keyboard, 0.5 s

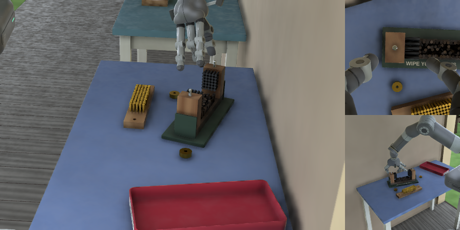R 118 565 1490, 35 92 -16, -37 -2 -93, 75, tips 0 -50 176, 30 123 158, 0 48 178, -30 122 159. Camera 729, 2 46 89, 100 -4 0

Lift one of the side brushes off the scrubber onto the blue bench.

> d15 f38 s7
